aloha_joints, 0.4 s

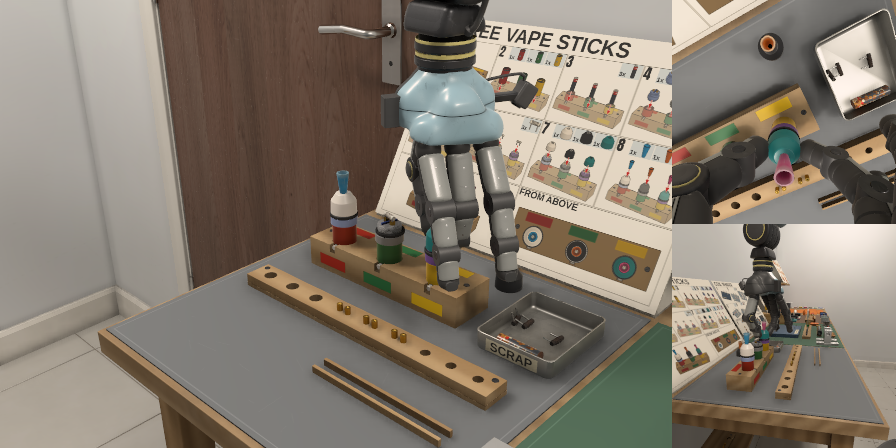R joints -28 37 -21 108 20 38 109, 679 132 101, 0 0 -100, -39 -92 0, 26, tips 0 -26 176, 30 96 176, 0 24 178, -30 95 176. Torso joints 499. Camera 145 -393 448, 54 73 -42, 79 -61 -3
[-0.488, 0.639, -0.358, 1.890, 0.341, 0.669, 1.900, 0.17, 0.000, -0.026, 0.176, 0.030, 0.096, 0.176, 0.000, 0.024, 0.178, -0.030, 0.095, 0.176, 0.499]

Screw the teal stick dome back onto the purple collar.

[-0.507, 0.643, -0.383, 1.889, 0.362, 0.676, 1.978, 0.07, 0.000, -0.017, 0.173, 0.030, 0.096, 0.176, 0.000, 0.010, 0.174, -0.030, 0.095, 0.176, 0.499]
